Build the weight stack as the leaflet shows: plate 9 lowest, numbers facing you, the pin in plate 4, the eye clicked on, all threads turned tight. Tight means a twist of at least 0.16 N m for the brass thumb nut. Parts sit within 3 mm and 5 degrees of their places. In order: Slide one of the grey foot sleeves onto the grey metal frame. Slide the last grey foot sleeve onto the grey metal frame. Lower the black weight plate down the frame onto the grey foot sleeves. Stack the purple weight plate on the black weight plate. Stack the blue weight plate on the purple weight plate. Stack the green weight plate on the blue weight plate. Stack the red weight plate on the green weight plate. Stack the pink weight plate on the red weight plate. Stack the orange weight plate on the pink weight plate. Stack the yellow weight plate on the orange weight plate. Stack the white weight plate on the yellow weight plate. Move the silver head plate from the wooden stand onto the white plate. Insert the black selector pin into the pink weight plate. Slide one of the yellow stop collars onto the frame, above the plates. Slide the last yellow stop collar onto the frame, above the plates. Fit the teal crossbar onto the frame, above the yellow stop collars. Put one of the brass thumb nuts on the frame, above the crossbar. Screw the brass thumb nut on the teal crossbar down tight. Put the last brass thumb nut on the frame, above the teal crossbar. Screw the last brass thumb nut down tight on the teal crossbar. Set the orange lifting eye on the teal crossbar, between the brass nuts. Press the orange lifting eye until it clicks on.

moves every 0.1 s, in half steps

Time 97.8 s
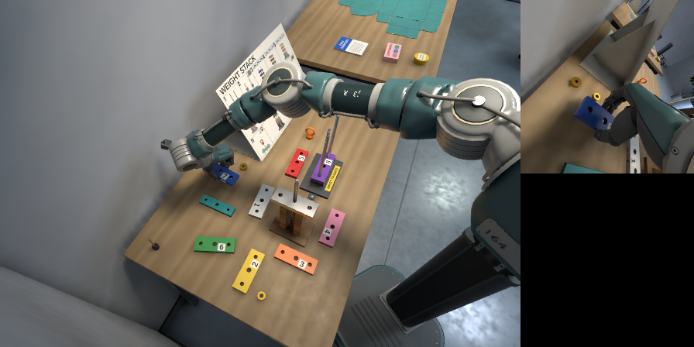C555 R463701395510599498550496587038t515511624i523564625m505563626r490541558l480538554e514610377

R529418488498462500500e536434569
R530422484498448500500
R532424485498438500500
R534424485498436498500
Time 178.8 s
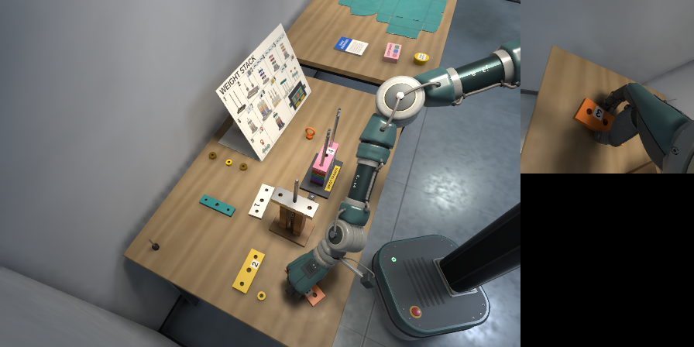C555 R522715302494600507418499442039t515508624i524562625m506562625r490540564l479539558e574619375

Rt503537493i497482494m499484493r500500497
Rt503536493r500500497l501500498
Rr500500497l500500498
Rr500500497l500500498
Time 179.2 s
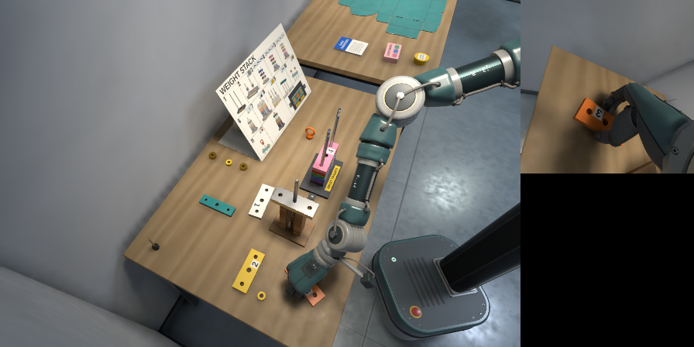C555 R522715302494600506418499442038t515508624i524561626m506562625r490540561l479539555e574619375

Ri498486495l501499499
hold
hold
hold
hold
Ri498488496
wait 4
R502484500
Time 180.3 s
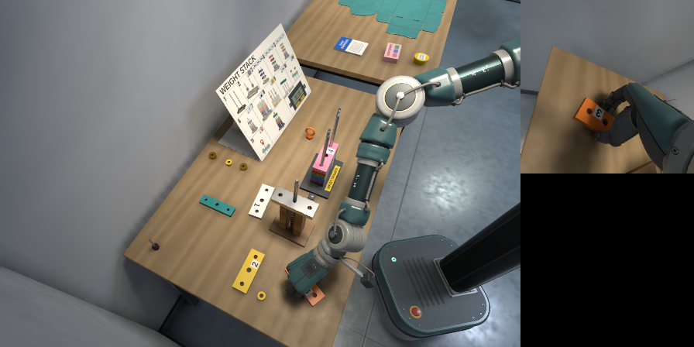C555 R522715302494600506418499442038t515509624i524562626m506562625r490540559l480538554e574619376

R502464500
R500428498500496502500
R503394497500492500500e477426530
R504370501500482500500e475402538
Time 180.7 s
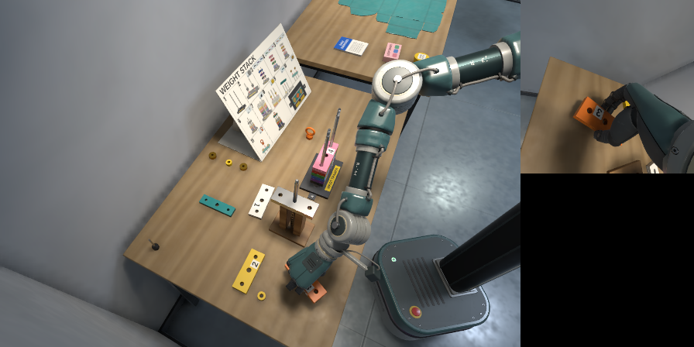C555 R522702303493600506420498440038t516509624i524563626m506562626r490540559l480538554e571610381

R507364508502468500500e482390545
R510368521502454500500e490382547
R512376529502448500500
R515392536500450500500
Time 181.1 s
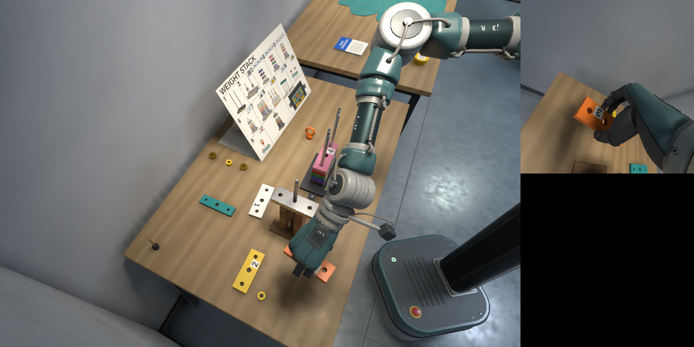C555 R523675307491600505442499419038t516509624i524563626m506562626r490540559l480538554e569586392

R516408538500454500500
R517416545500454500500
R517416551500452500500
R522412568500446500500
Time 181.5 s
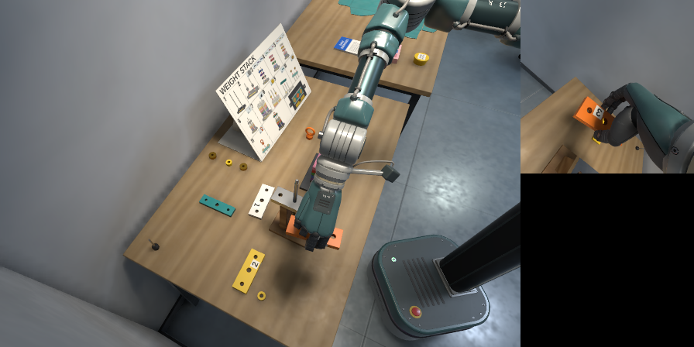C555 R527656317490600501473498404038t516510625i524563626m506562626r490540559l480538554e573578407

R528408584500440500500
R534412598500436500500
R534418606500432502500e536506561
R536430613500432500500e535498553
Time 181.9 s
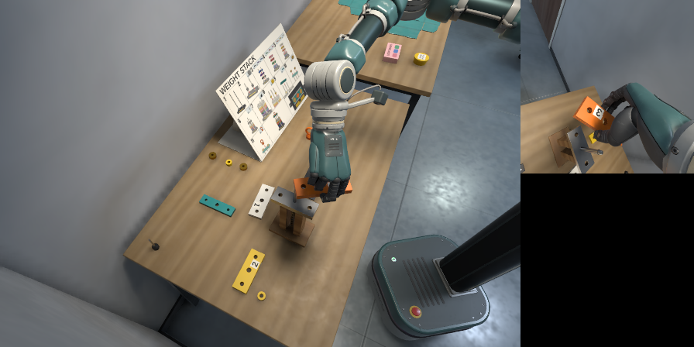C555 R533639337490599496519498402038t516510625i524563626m506562626r490540559l480538554e582581424

R538438617500434500500e531498544
R539452621500434500500e529496537
R540464626500432500500e528498533
R539478628502434500500e528500531
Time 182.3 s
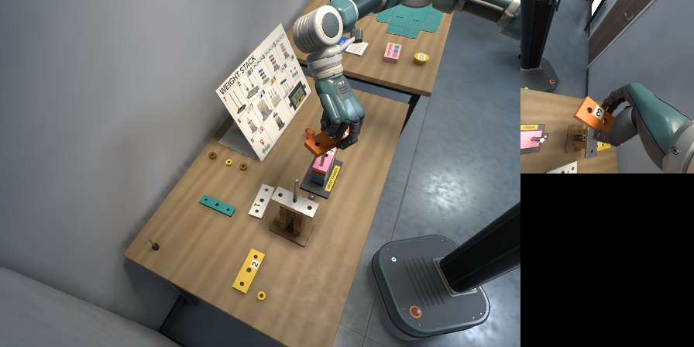C555 R540628364492599490564497423038t516510625i524563626m506562626r490540559l480538554e590580434

R539494628502440500500e528506531
R536518615500452498500e532512532
R530538597500466498500e527516526
R522550566502480500500e518516518
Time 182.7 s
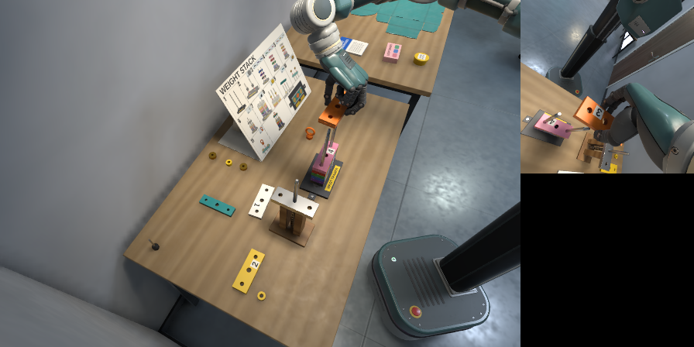C555 R548632388496599488587497451038t516510625i524563626m506562626r490540559l480538554e597582441

R514552538502490500500
R509540514
R505524503
R502510500
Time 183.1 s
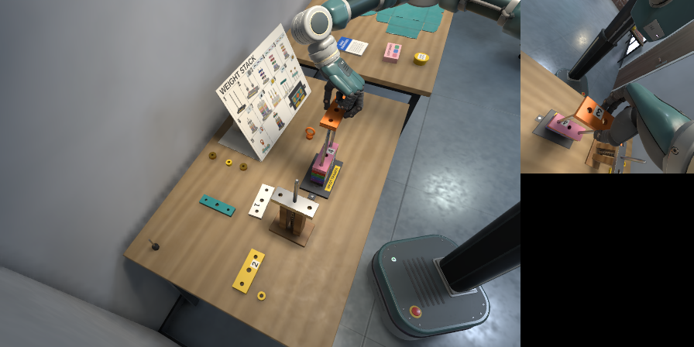C555 R549641394497599488589497455038t516510625i524563626m506562626r490540559l480538554e598585443

hold
hold
hold
hold
R505498497500498500500
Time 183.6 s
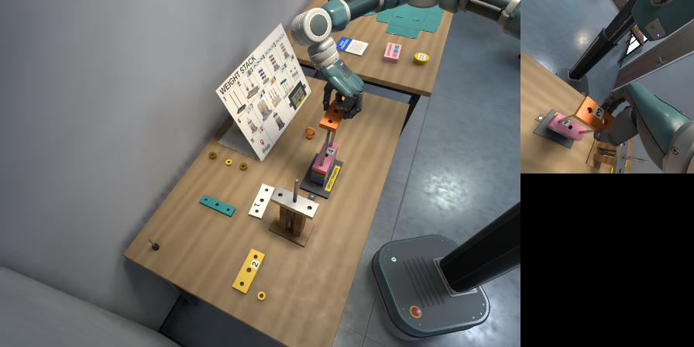C555 R549642394497599488589497455038t516510625i524563626m506562626r490540559l480538554e598586443

R504500499500496500500
R502504500502496500500
R502506500502496500500
R502506498500496500500
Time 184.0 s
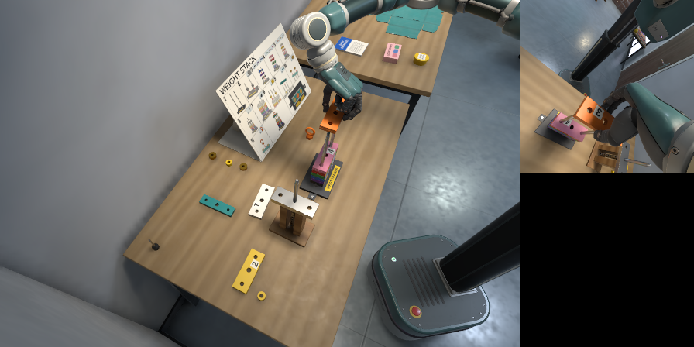C555 R549644394498599488590497457038t516510625i524563626m506562626r490540559l480538554e598586442

R502504498
R503504497
R505504497
R504504499
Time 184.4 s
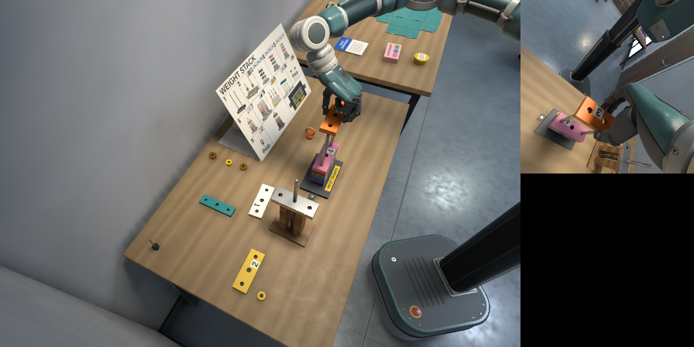C555 R549646394498599488591497458038t516510625i524563626m506562626r490540559l480538554e597587442

R502504498
R502504498
hold
hold
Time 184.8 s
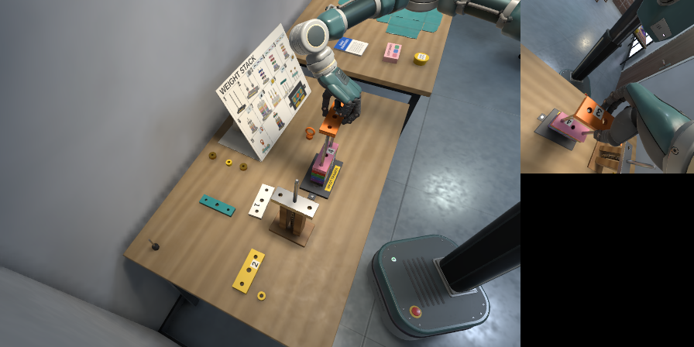C555 R549647394498599488591497458038t516510625i524563626m506562626r490540559l480538554e597587442

hold
R502506498
R502522498
R502548498
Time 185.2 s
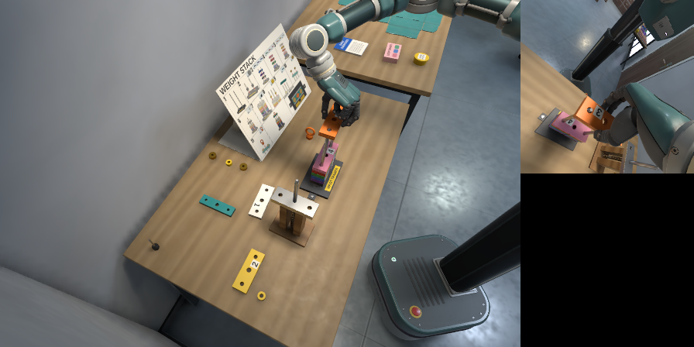C555 R549651394498599488591497458038t516510625i524563626m506562626r490540559l480538554e597588442

R502568498e493520492
R502580498e487524487
R502584498e485528484
R504582499
